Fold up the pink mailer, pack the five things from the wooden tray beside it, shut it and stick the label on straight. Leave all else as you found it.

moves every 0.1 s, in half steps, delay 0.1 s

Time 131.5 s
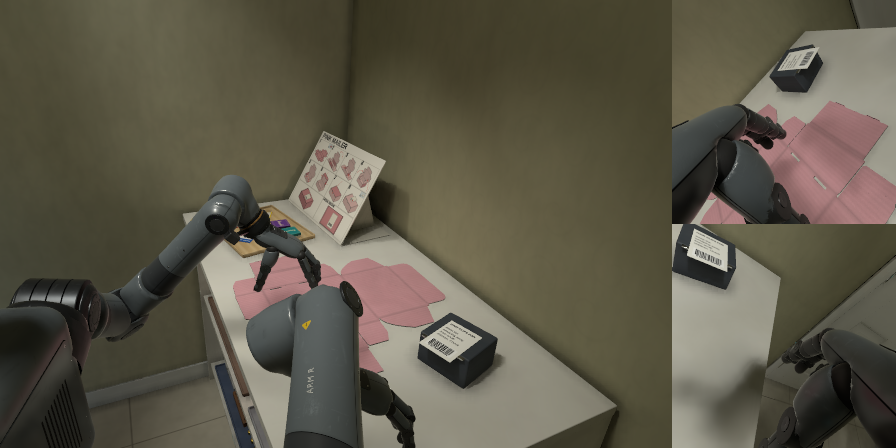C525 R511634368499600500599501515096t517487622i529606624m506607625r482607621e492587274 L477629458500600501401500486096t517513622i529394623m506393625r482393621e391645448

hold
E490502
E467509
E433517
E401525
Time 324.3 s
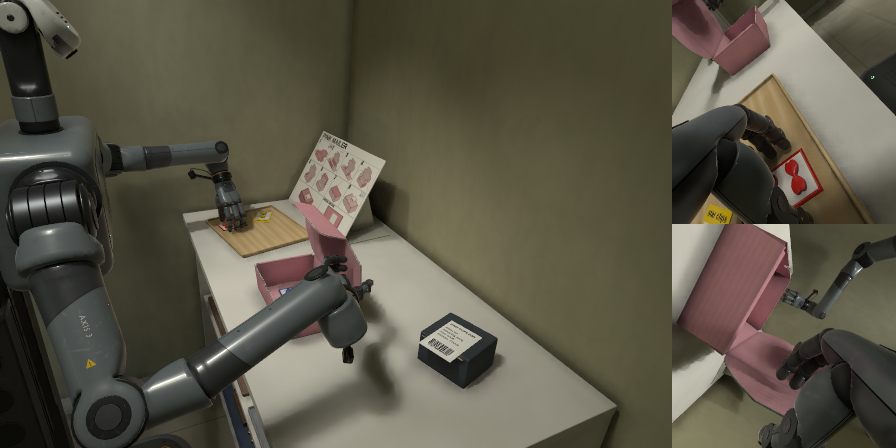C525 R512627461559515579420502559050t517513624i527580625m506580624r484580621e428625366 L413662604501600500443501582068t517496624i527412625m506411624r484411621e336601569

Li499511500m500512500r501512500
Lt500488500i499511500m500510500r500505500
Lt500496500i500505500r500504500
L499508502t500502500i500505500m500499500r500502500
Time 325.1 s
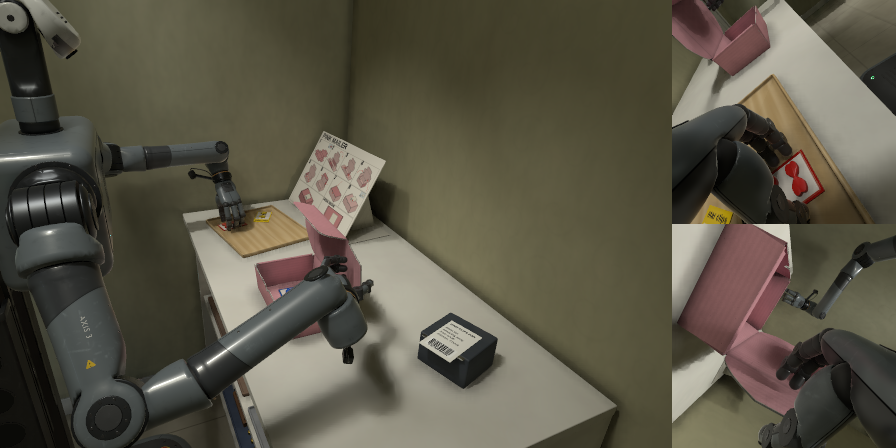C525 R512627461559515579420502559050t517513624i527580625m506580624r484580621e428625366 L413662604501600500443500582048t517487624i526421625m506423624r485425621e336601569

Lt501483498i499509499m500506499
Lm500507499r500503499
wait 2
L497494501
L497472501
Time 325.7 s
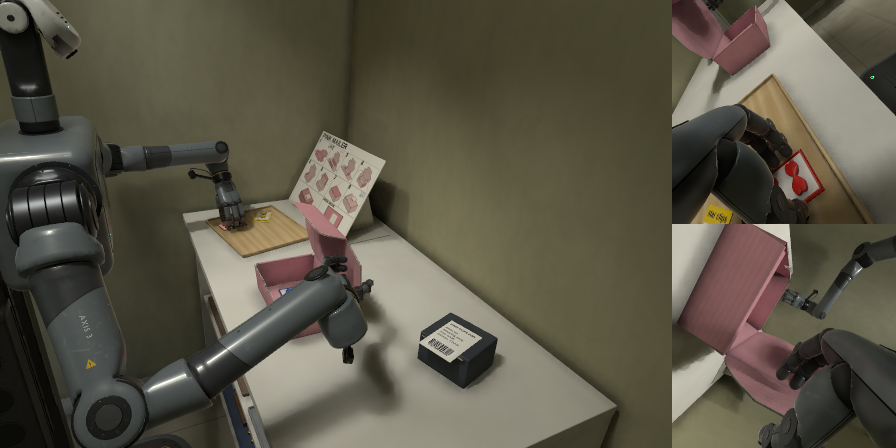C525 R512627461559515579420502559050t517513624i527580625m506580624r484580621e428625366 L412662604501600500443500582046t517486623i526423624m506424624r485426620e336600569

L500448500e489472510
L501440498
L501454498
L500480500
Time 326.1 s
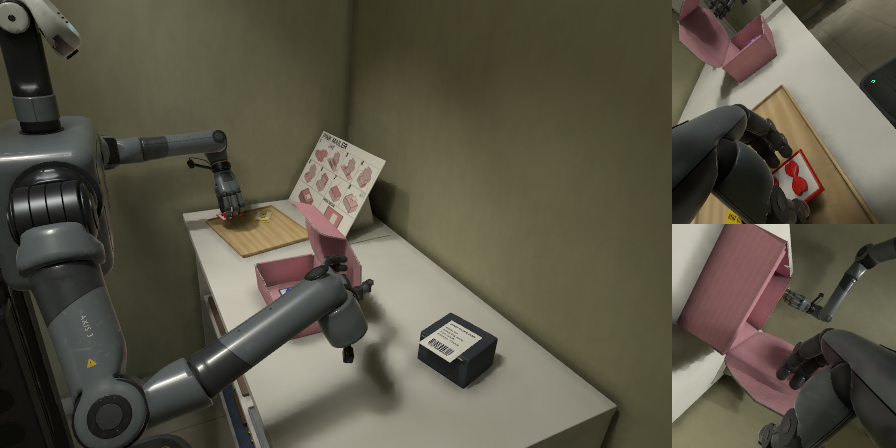C525 R512627461559515579420502559050t517513624i527580625m506580624r484580621e428625366 L412651604501600501443500582046t517486623i526423624m506424624r485426620e333595570

hold
hold
hold
hold
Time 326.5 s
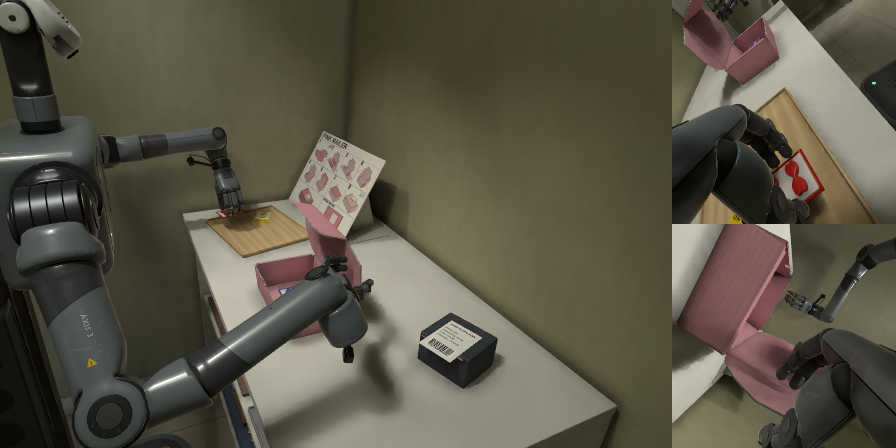C525 R512627462559515579420502559050t517513624i527580625m506580624r484580621e428625366 L412650604501600500443500582046t517486623i526423624m506424624r485426620e333595570

hold
L498498499
hold
hold
hold
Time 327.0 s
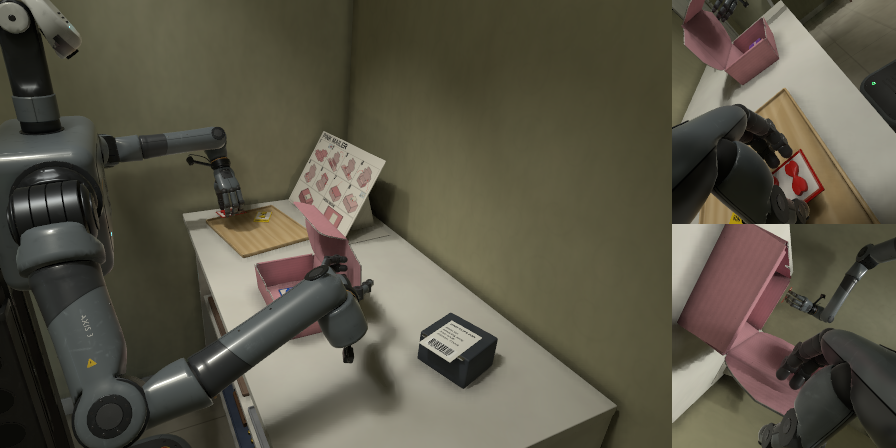C525 R512627462559515579420502559050t517513624i527580625m506580624r484580621e428625366 L412650604501600500443500582046t517486623i526423624m506424624r485426620e333595570

L523494464500484500500
L547486431500468500500
L553482417500464500500
L553482417500462500500t500484498r500501500
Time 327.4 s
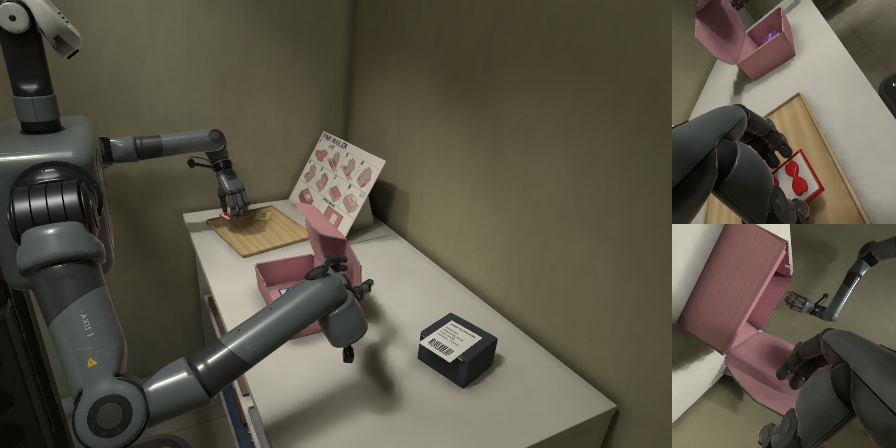C525 R512627462559515579420502559050t517513624i527580625m506580624r484580621e428625366 L420648592500600501429500570046t517486623i526423624m506424624r485426620e328595569

L553484417498462499500
L555484417498464499500
L555484417499464497500
L553484417499462497500
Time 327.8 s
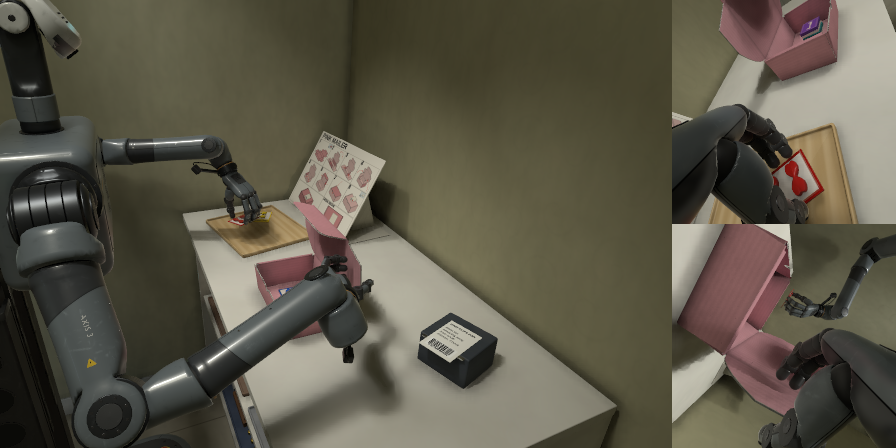C525 R512627462559515579420502559050t517513624i527580625m506580624r484580621e428625366 L432644574500600501412499547046t516486623i526423624m506424624r485426620e326595568

L553484417501462498500
L555484417500464500500
L554486419498464499500
L552486420499464497500
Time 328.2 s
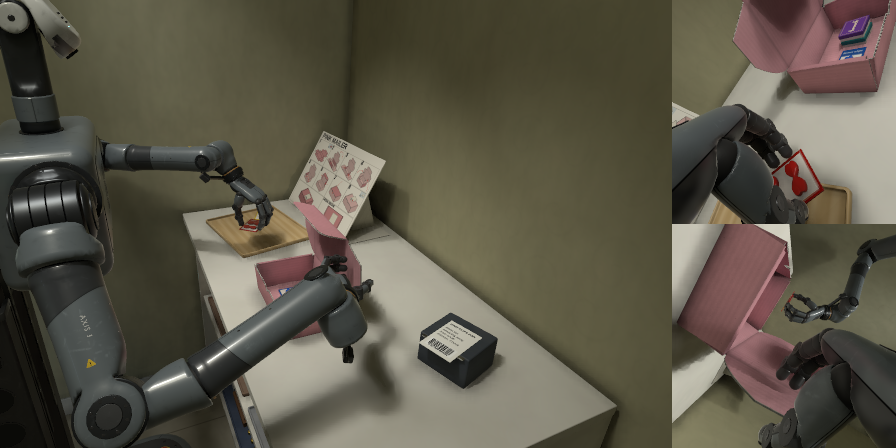C525 R512627461559515579420502559050t517513624i527580625m506580624r484580621e428625366 L444641556499600500402499520046t516486623i526423624m506424624r485426620e331599568

L549486421501464498500
L546488422501466498500
L547492416501472498500
L548496410500474500500
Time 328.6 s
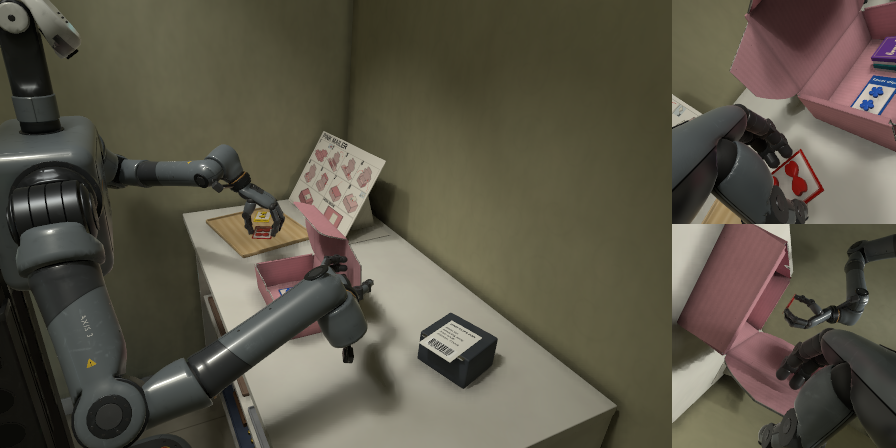C525 R512627462559515579420502559050t517513624i527580625m506580624r484580621e428625366 L455639539500600501400500495046t516486623i526423624m506424624r485426620e346611565

L549496406500474500500
L550498404500474500500
L548498403498474499500
L548502405501474498500
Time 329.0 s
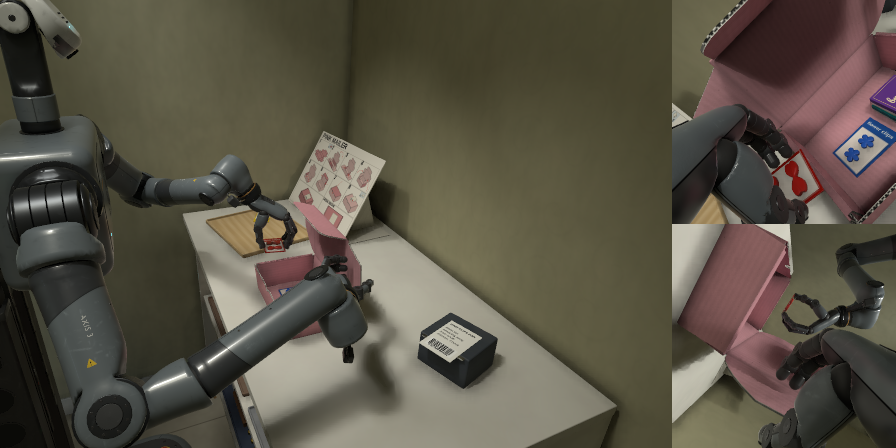C525 R512627461559515579420502560050t517513624i527580625m506580624r484580621e428625366 L466638518500600500403500474046t516486623i526423624m506424624r485426620e368620556

L543514414501476498500
L539534430500480500500
L532566459500488500500e526512468
L521588488
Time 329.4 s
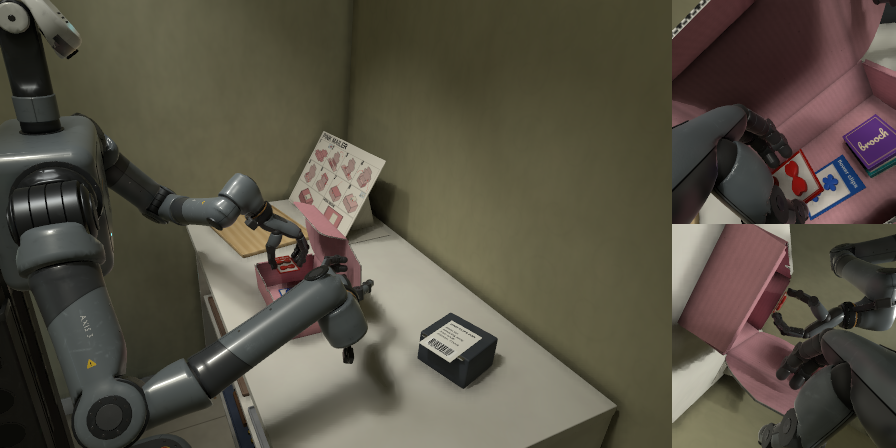C525 R512627461559515579420502560050t517513624i527580625m506580624r484580621e428625366 L475646503500600501408500460046t516486623i526423624m506424624r485426620e381624545

L513586501
L506568505
L503538503
hold
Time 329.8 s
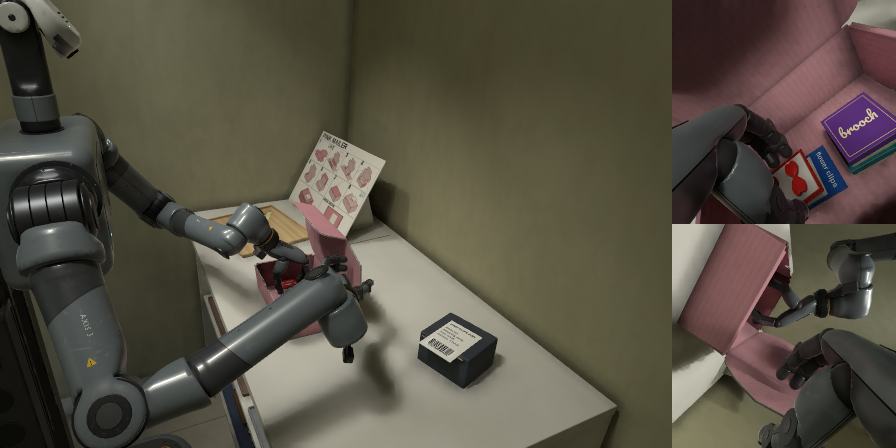C525 R512627461559515579420502559050t517513624i527580625m506580624r484580621e428624366 L477660504500600501408501460046t516486623i526423624m506424624r485426620e379627543

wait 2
Lt501487499i500505500m500505499
Lt500496500i500502500m500502500r500501500
Lt500501500i500499500m500499500r500499500
L499504502t500501500i500499500r500498500
Lt500501500i500498500m500498500r500497500
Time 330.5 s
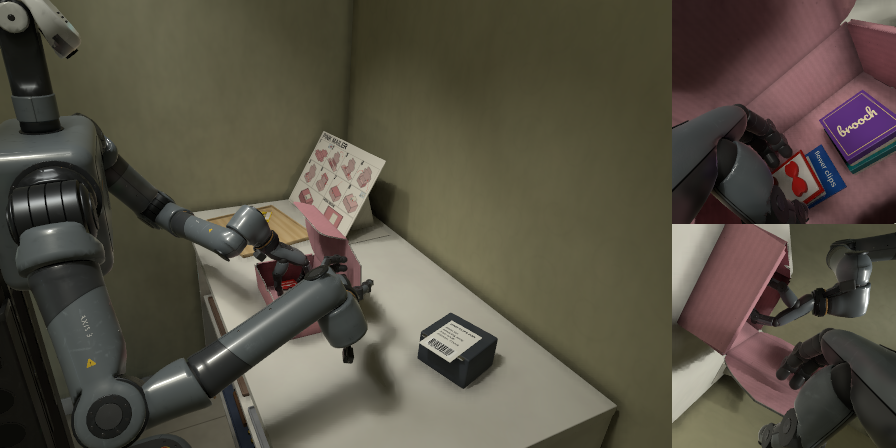C525 R512627461559515579420502559050t517513624i527580625m506580624r484580621e428625366 L477660503501600501408501460048t516488624i526422625m506423625r485425620e379627543

Lt500502500i500497500m500497500r500497500
Lt500505500i501494500m500493500r499493500
Lt500506500i501493500m500492500r499491500
Lt500504500
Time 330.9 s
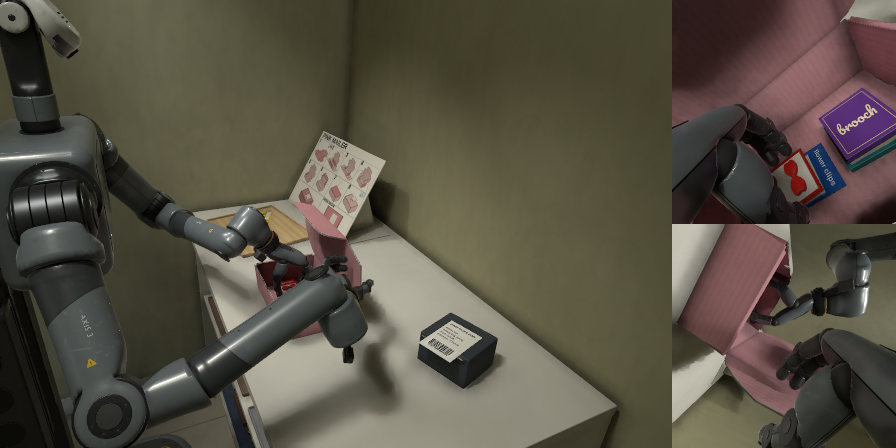C525 R512627461559515579420502559050t517513624i527580625m506580624r484580621e428625366 L477661504500600501408501460056t516491624i527418625m506418625r484420620e378627543

Lt501501500
Lr500498501
hold
L498492499
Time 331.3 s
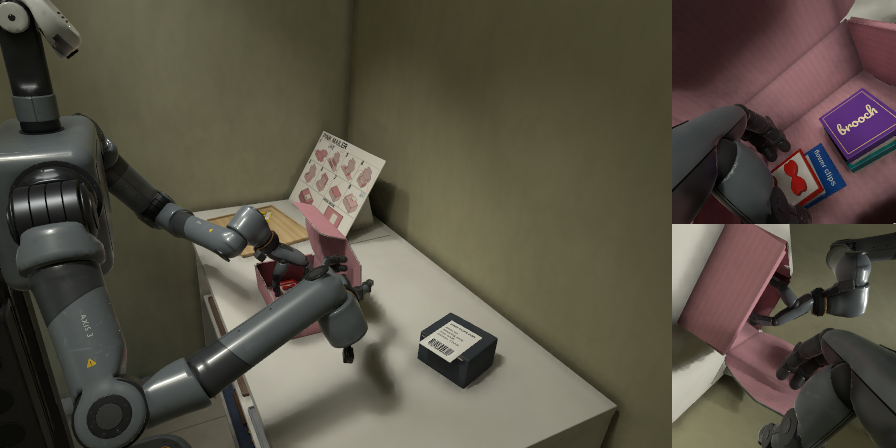C525 R512627461559515579420502559050t517513624i527580625m506580624r484580621e428624366 L477661504500600501408501460063t517493624i527414625m506414625r484413621e378627543

L495454498
L488416497e515486511
L480404506e511482518
L471412524500502500500t500502500i500497500m500497500r500498500
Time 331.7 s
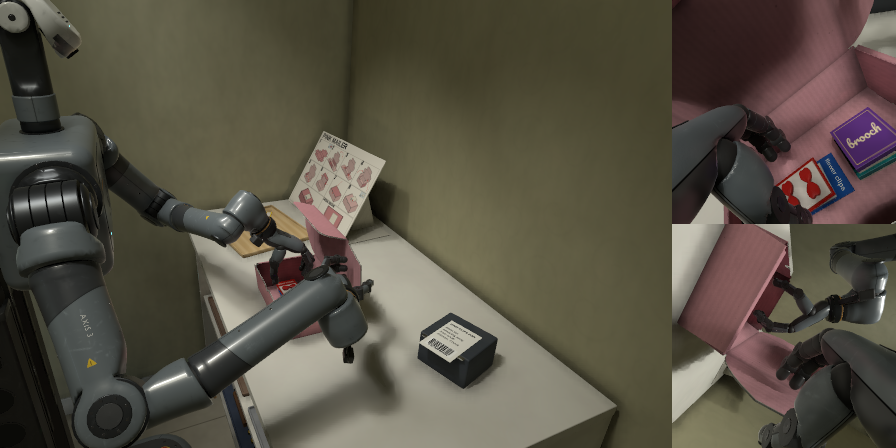C525 R512627461559515579420502559050t517513624i527580625m506580624r484580621e428624366 L474646504501600500408501460063t517493624i527414625m506414625r484413621e380624545

L462444555499506502500
L453476580499512502500
L450494591500512500500
L449500593500512500500
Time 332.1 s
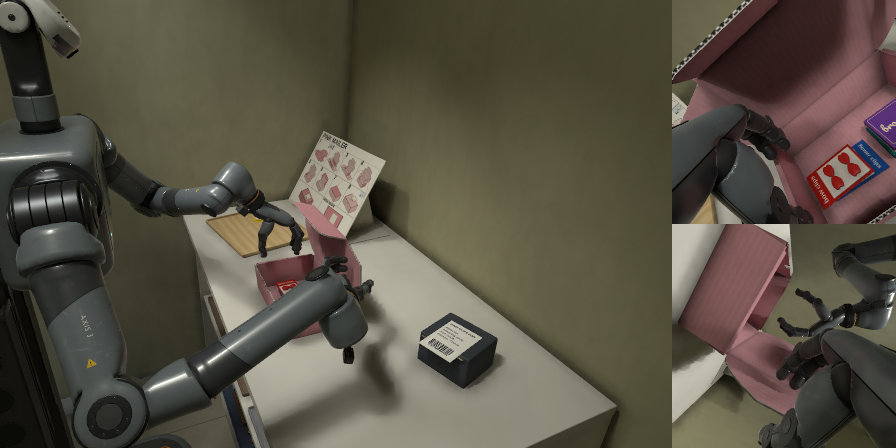C525 R512627462559515579420502559050t517513624i527580625m506580624r484580621e428624366 L464638519501600500406501466067t517495624i527411625m506411625r484411621e367621555

L449502593502510501500
L451502592502510501500
L455502594500510500500
L461504596500508500500
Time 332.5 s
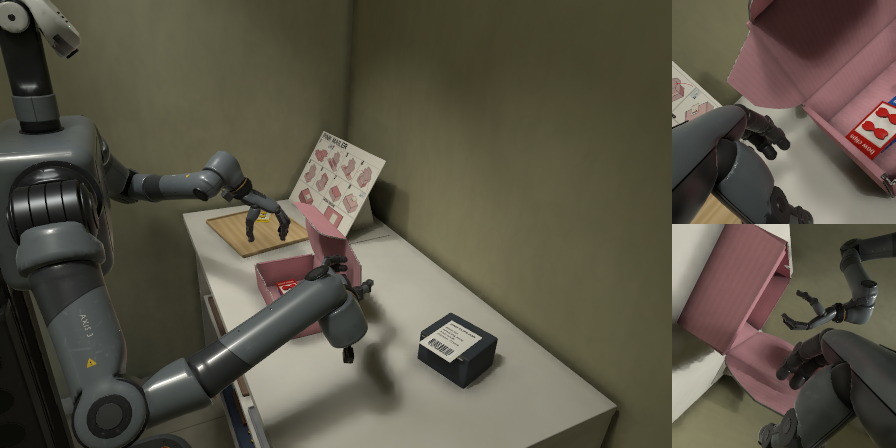C525 R512627461559515579420502559050t517513624i527580625m506580624r484580621e428624366 L454639540501600500403501475067t517495624i527411625m506411625r484411621e346614562

L470508600500508500500
L480510603499510502500
L483510604502510501500
L484510603502508501500
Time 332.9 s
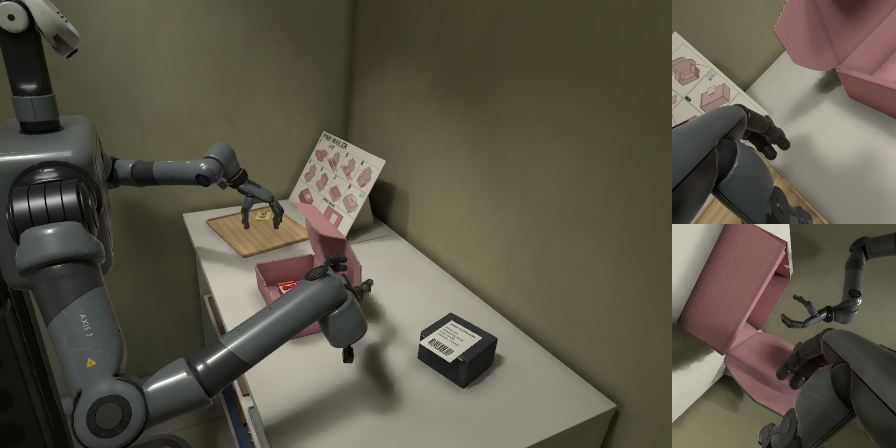C525 R512627461559515579420502559050t517513624i527580625m506580624r484580621e428624366 L448640562500600501402501482067t517495624i527411625m506411625r484411621e334606566

L484512603500508500500
L483512604500508500500
L483510604500508500500
L484510603500508500500
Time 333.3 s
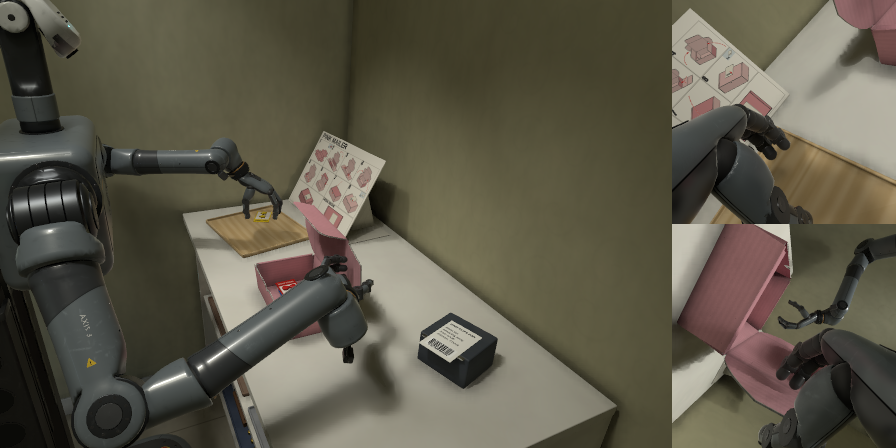C525 R512627461559515579420502559050t517513624i527580625m506580624r484580621e428624366 L444643585500600500401500489067t517495624i527411625m506411625r484411621e332599568

L486510603502508501500
L486510603503508499500
L483512604501508498500
L481512604500510500500
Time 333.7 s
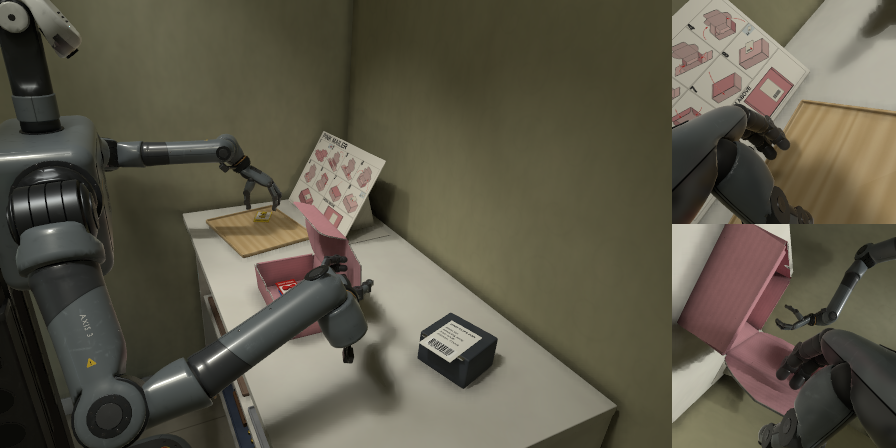C525 R512627461559515579420502559050t517513624i527580625m506580624r484580621e428624366 L441645607501600500400501496067t517495624i527411625m506411625r484411621e336597570

L484510603502510501500
L485510596502508501500
L491506558
L498502519
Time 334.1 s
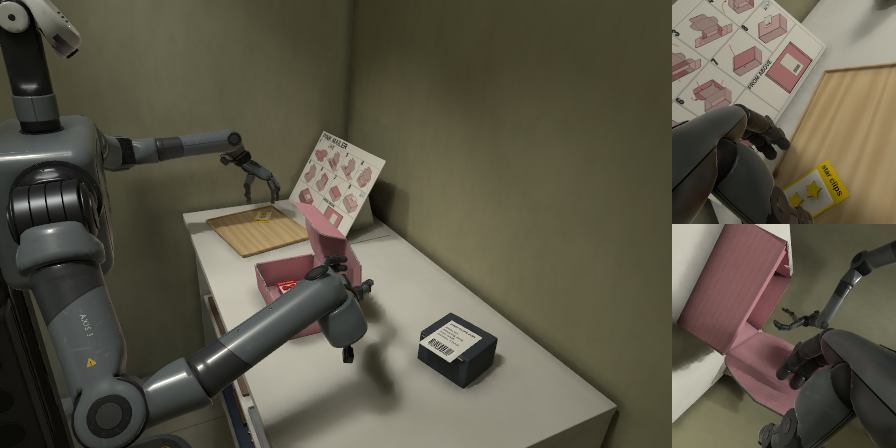C525 R512627462559515579420502559050t517513624i527580625m506580624r484580621e428624366 L438648626501600499400501502067t517495624i527411625m506411625r484411621e345597572

hold
L498498499
L498506499
L500538500
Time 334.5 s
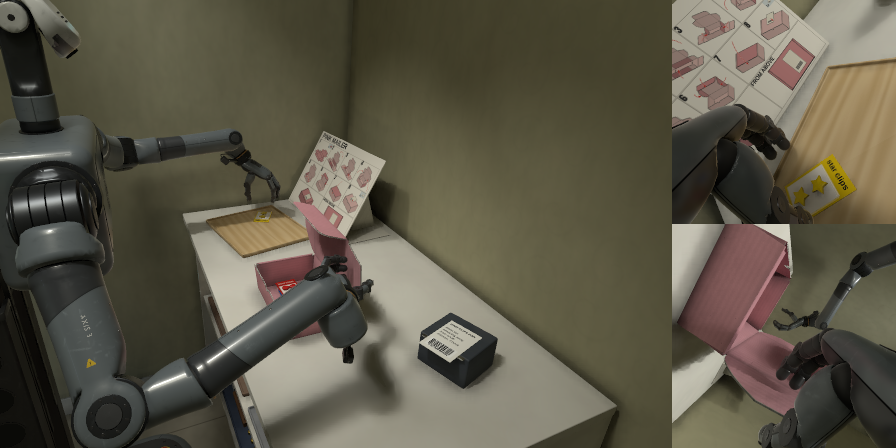C525 R512627461559515579420502559050t517513624i527580625m506580624r484580621e428624366 L438648626501600500400501502067t517495624i527411625m506411625r484411621e345597572

L498570499
L498570499500502500500
L500552500
L500526500
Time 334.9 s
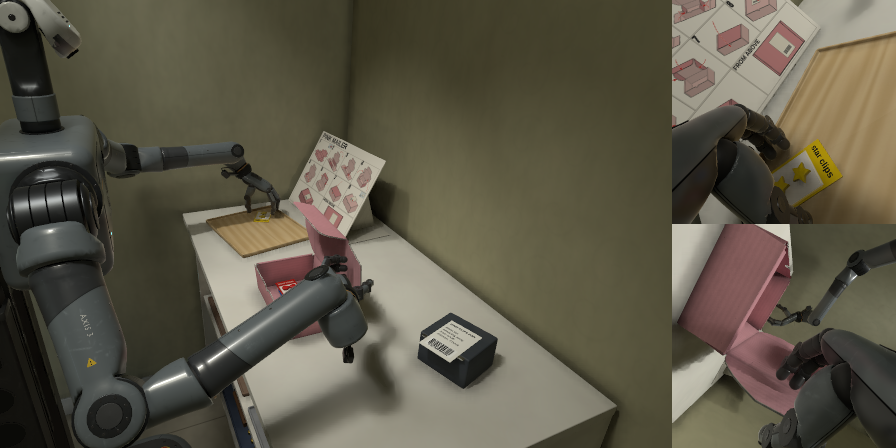C525 R512627462559515579420502559050t517513624i527580625m506580624r484580621e428624366 L438661626501600499400501503067t517495624i527411625m506411625r484411621e349602570

hold
hold
Lt500497500i500503500m500503500r500502500
Lt500491500i499508500m500509500r501508500
Lt500487500i499512500m500512500r501511500
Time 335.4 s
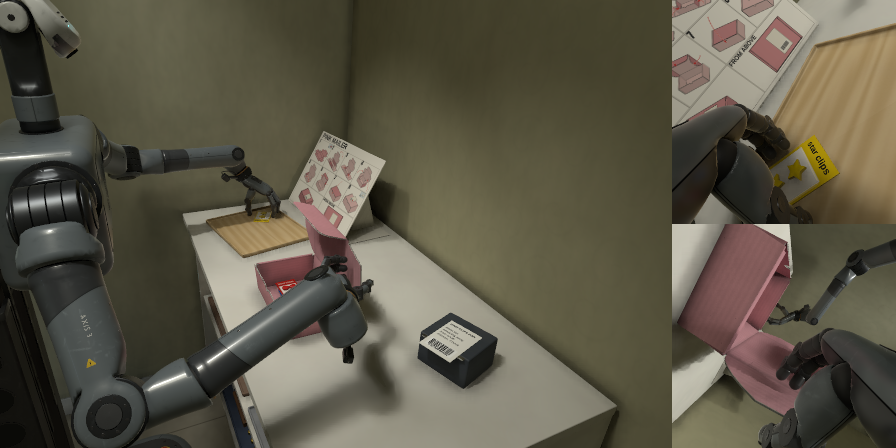C525 R512627461559515579420502559050t517513624i527580625m506580624r484580621e428624366 L438662626501600500400501502066t517495624i527413625m506411624r484412621e349602570

Lt500488500i499511500m500512500r501511500
Lt500494500i500502500m500501500r500505500
Lt501489499i500504500m500501500r500504500
Lt501483498i500507499m500501499r500503499
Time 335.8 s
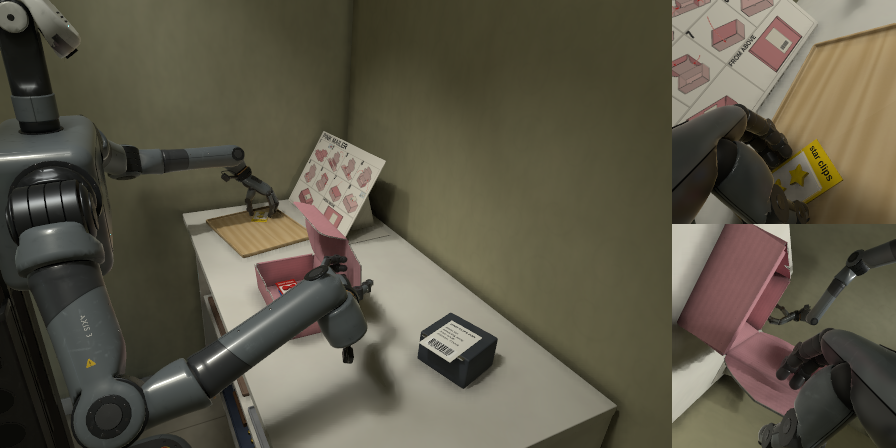C525 R512627461559515579420502559050t517513624i527580625m506580624r484580621e428624366 L438662626500600500400500502049t517487624i526422625m506421624r485423621e349602570

Lt501484498
Lt501483497i499510498m500505499
Lt501483498
L500500500
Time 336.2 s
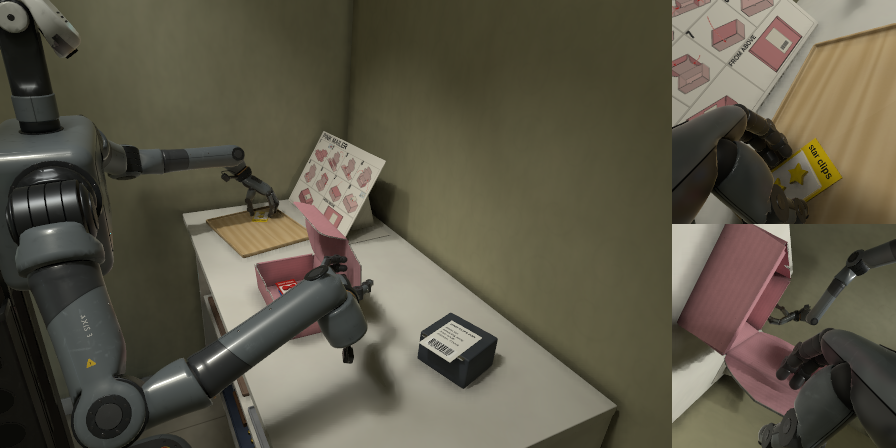C525 R512627461559515579420502559050t517513624i527580625m506580624r484580621e428624366 L438662626500600500400500502046t517485623i526423625m506422624r485423621e349602570

L500480500i499509499
L500456500
L500442500
L498446499
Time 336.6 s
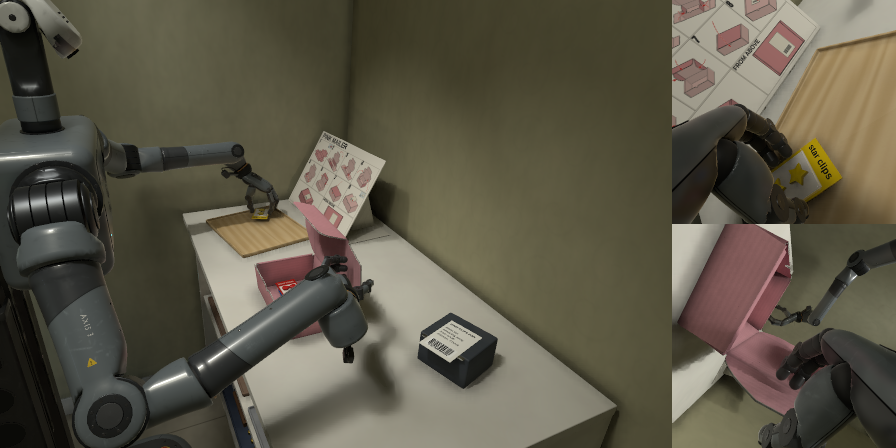C525 R512627462559515579420502559050t517513624i527580625m506580624r484580621e428624366 L438656626501600500400501502046t517485624i526422625m506422624r485423621e347600571

L500466500
hold
hold
hold
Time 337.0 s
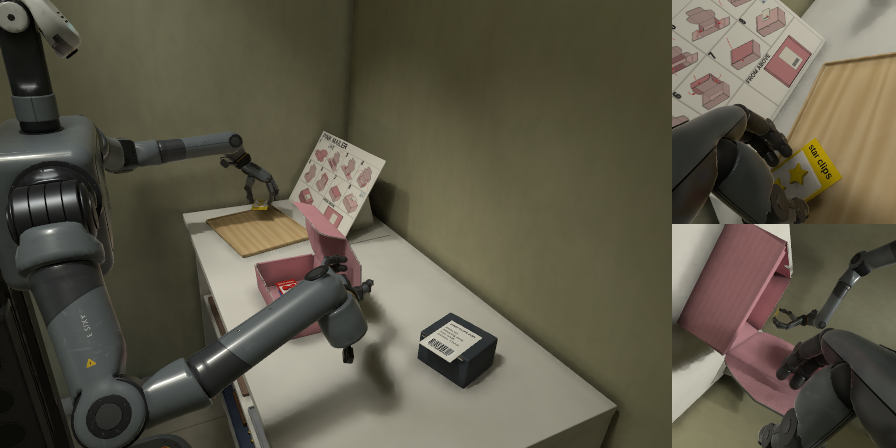C525 R512627461559515579420502559050t517513624i527580625m506580624r484580621e428624366 L438650626501600500400501502046t517485624i526422625m506422624r485423621e346598572

L507492455500496500500
L515486410500490500500e443492494
L516484393500488500500
L518486392500490500500
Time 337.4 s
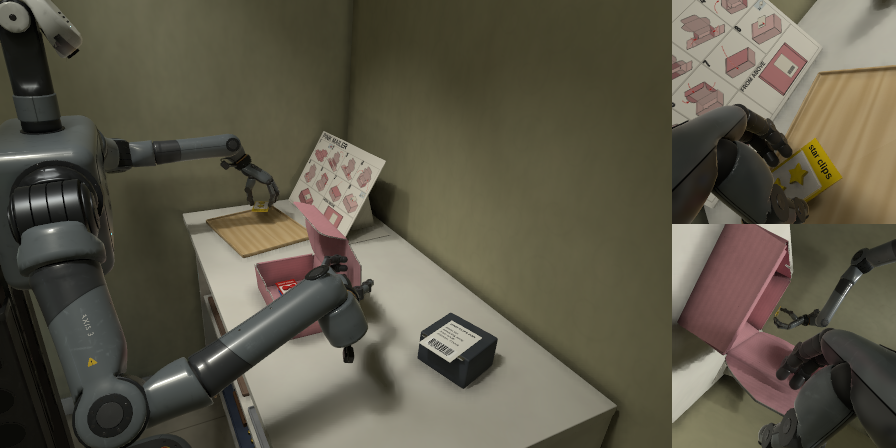C525 R512627462559515579420502559050t517513624i527580625m506580624r484580621e428624366 L440648614500600500400500497046t517485624i526422625m506422624r485423621e337597571

L519486395498490499500
L519486396498490499500
L517486396498490499500
L518486394498490499500
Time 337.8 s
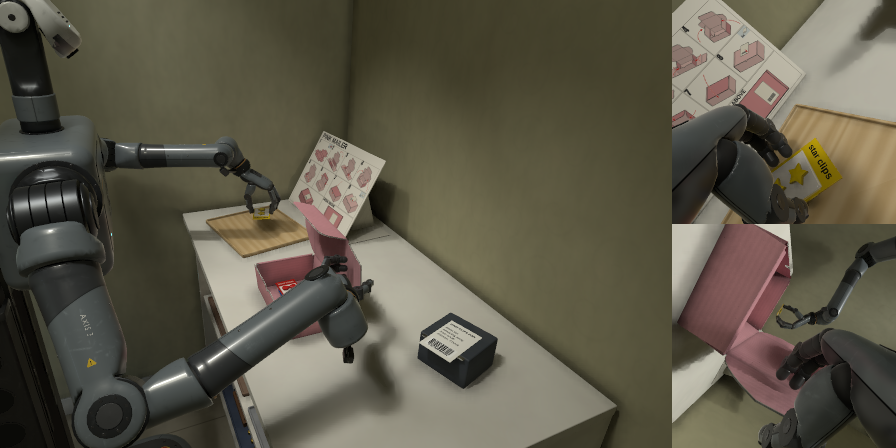C525 R512627462559515579420502559050t517513624i527580625m506580624r484580621e428624366 L444645591500600501401501489046t517485624i526422625m506422624r485423621e332598569

L519486395500490500500
L519488396499490502500
L519486396500490500500
L519484396498490499500
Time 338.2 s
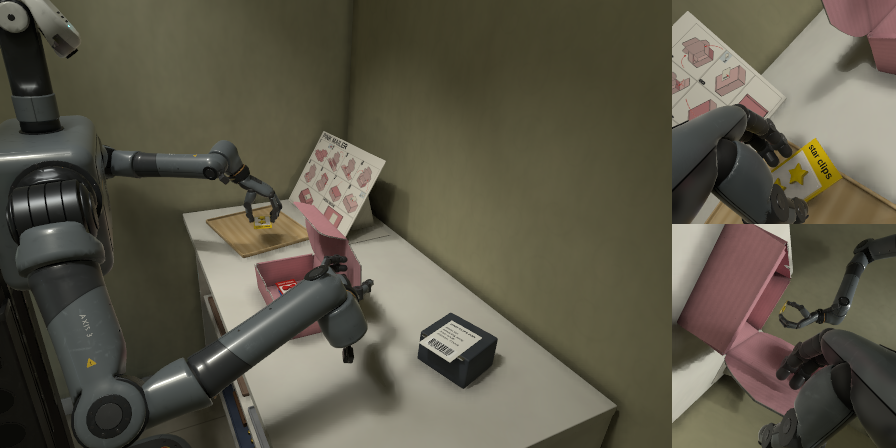C525 R512627461559515579420502559050t517513624i527580625m506580624r484580621e428624366 L448642568500600501402500481046t517485624i526422625m506422624r485423621e334604566

L519486396498488499500
L521488395499488502500
L529490397499490502500t500484498
L538494401500494500500
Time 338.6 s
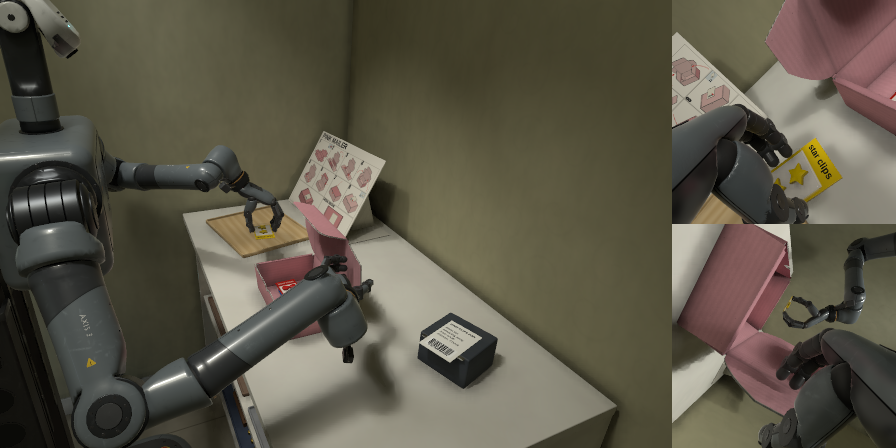C525 R512627462559515579420502559050t517513624i527580625m506580624r484580621e428624366 L453639545500600501404500472046t517485624i526422625m506422624r485423621e346613563

L544498404500494500500
L546498404498492499500
L548498405498492499500
L548500405500492500500e593518459
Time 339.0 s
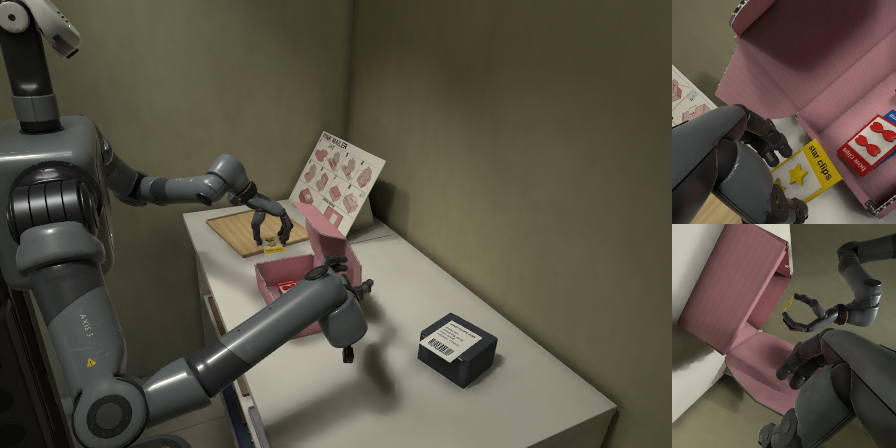C525 R512627462559515579420502559050t517513624i527580625m506580624r484580621e428624366 L462638524501600500406501466046t516485624i526423625m506422624r485423621e366620556

L549508408500492500500
L547520416500492500500
L537552442
L527582475
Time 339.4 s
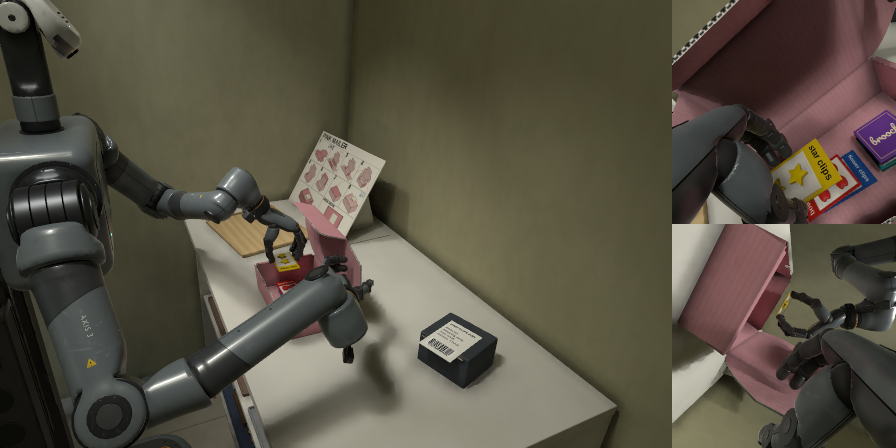C525 R512627461559515579420502560050t517513624i527580625m506580624r484580621e428624366 L473642505500600500408500460046t516485624i526423625m506422624r485423621e381623546

L515584496e490512493
L509568504e487506499
L504538506
hold
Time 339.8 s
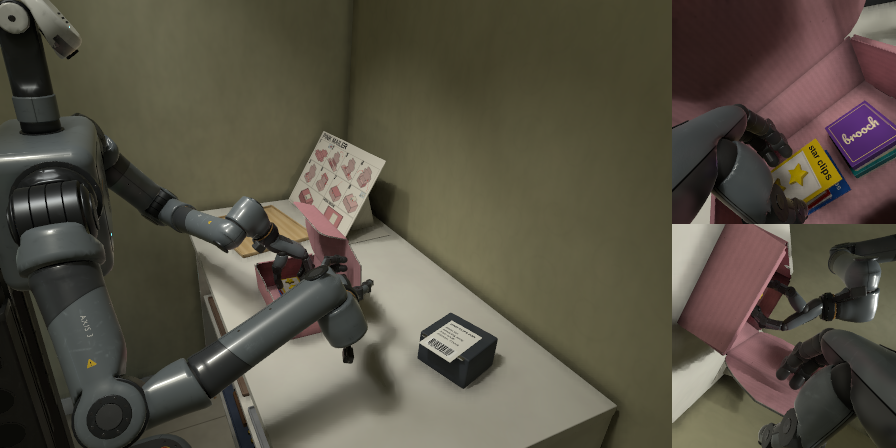C525 R512627462559515579420502559050t517513624i527580625m506580624r484580621e428624366 L477658503500600501408500460046t516485624i526423625m506422624r485423621e380625544

hold
L499504502
Lt501487498i500507499m500503500r500502500
Lt500496500i500502500m500501500r500501500
Lt500501500i500499500m500499500r500499500
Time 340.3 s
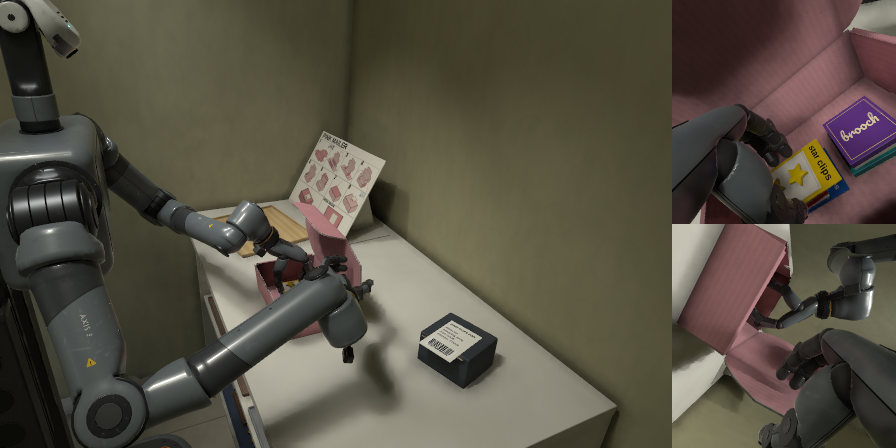C525 R512627461559515579420502559050t517513624i527580625m506580624r484580621e428624366 L477658503501600500408501460047t516486624i526422625m506422624r485422621e380625545

Lt500501500i500499500m500499500r500499500
Lt500502500i500498500m500498500r500498500
Lt500502500i500498500m500497500r500497500
Lt500506500i501494500m500494500r499494500
Lt501506500i501493500m500494500r499493500
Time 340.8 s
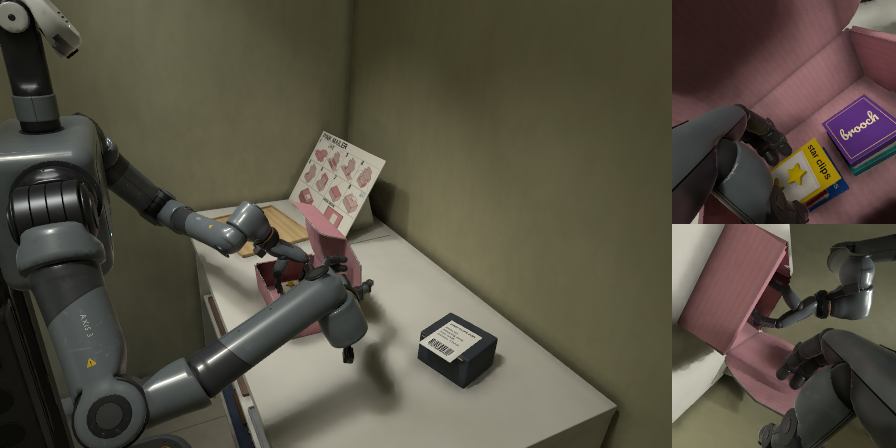C525 R512627461559515579420502559050t517513624i527580625m506580624r484580621e428624366 L477658504500600500408501460052t516488624i527420625m506419624r484420621e379625545

Lt501504500
hold
Lm500499500
hold
L498492499
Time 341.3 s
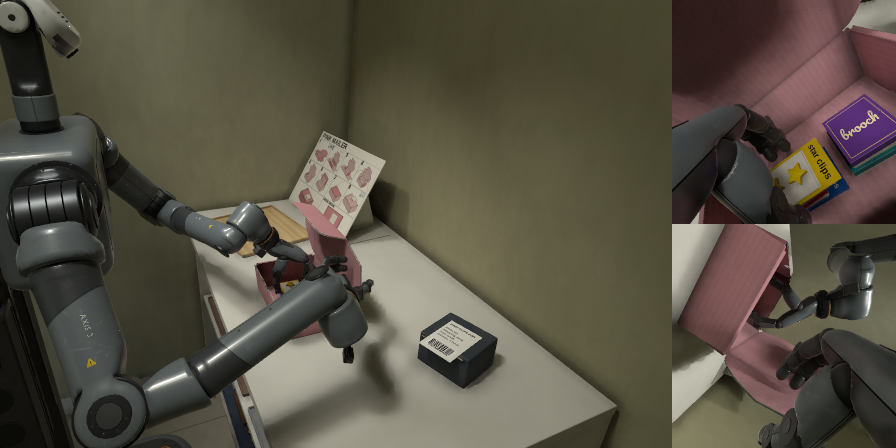C525 R512627461559515579420502559050t517513624i527580625m506580624r484580621e428624366 L477658504500600500408501460063t517493624i527414625m506414624r484414621e379625545

L495460498
L489426495
L487410494
L487414494
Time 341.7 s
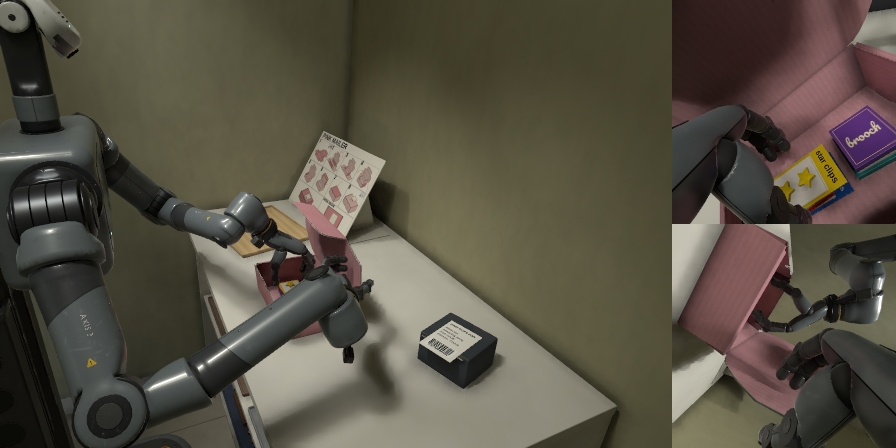C525 R512627461559515579420502559050t517513624i527580625m506580624r484580621e428624366 L475647503501600500408501460063t517493624i527414625m506414624r484414621e382624545

L491448496e518488504
hold
hold
hold
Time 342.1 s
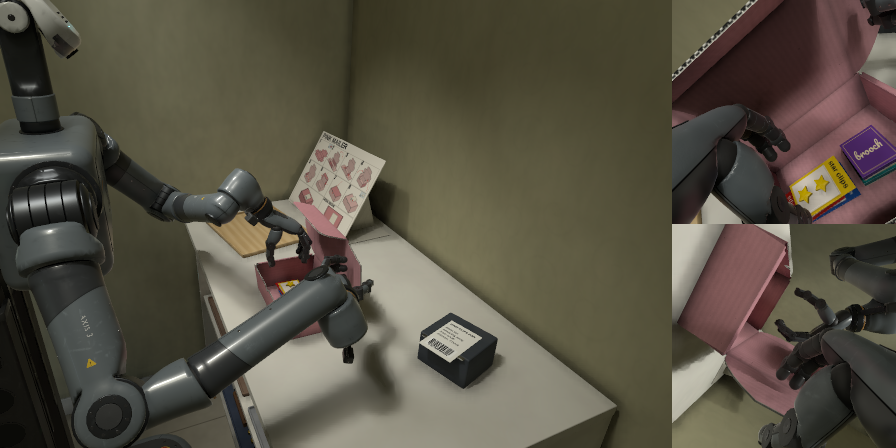C525 R512627461559515579420502559050t517513624i527580625m506580624r484580621e428625366 L474638502501600500408501460063t517493624i527414625m506414624r484414621e384622546

L480484539500510500500t500498500i500502500m500501500r500501500
L460470578500522500500t500496500i500503500
L452466597500528500500t500499500i500501500
L453468595500528500500t500496500i500502500m500502500r501506500
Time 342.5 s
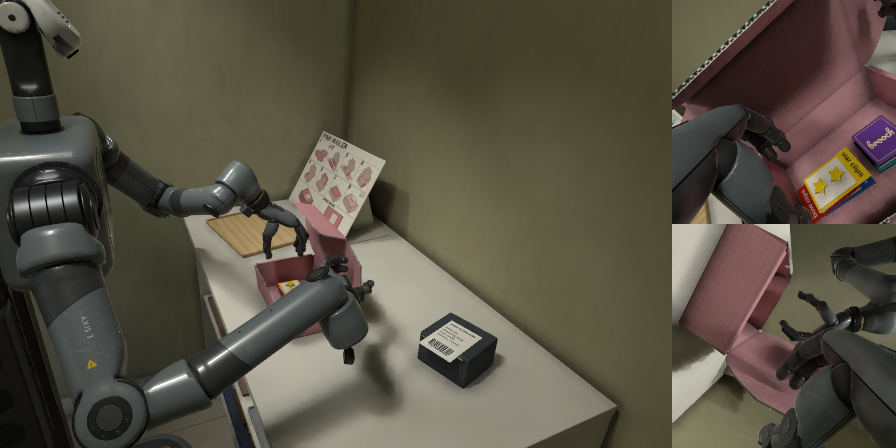C525 R512627461559515579420502559050t517513624i527580625m506580624r484580621e428624366 L468634513500600500404501471059t517491624i527416625m506414624r484414621e372619555

L459472585501528498500t500499500i500502500r500502500
L468476575499530497500t500496500i500505500m500505500r500504500
L473484569498534495500i500502500m500501500r500502500
L476488562499536493500t500491499i500505500m500503500
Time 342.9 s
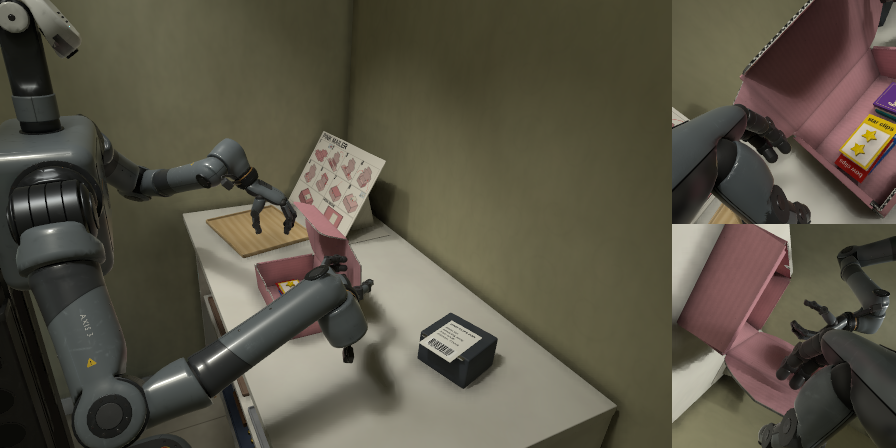C525 R512627461559515579420502559050t517513624i527580625m506580624r484580621e428624366 L460628531502600500400502494054t517489624i527419625m506418624r484418621e354612564

L479492556499534493500t500501500i500501500m500500501
L481492555499534493500t500495500i500504500m500503500
L484492554500536491500t500503500i500499500m500501500
L488492550500536491500t500501500
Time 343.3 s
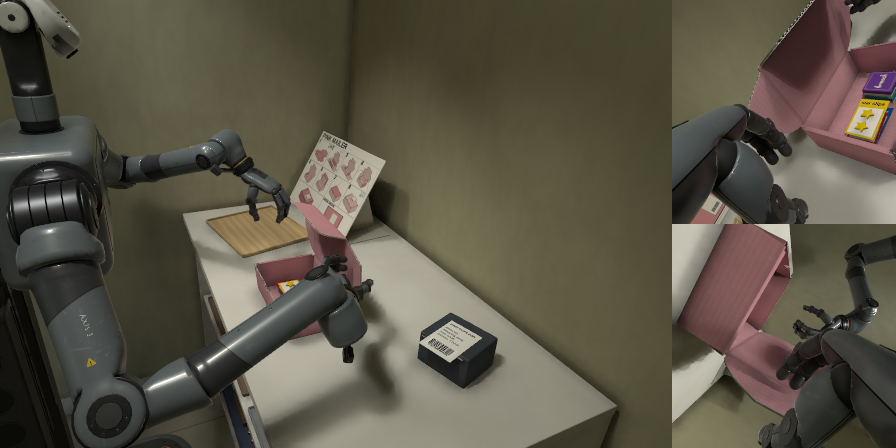C525 R512627461559515579420502559050t517513624i527580625m506580624r484580621e428624366 L455626543508600498403508521048t517485624i526422625m506419625r484420621e342606568

L496494538500536491500
L504496526500534489500
L508498512507528484500
L507500503514522478500
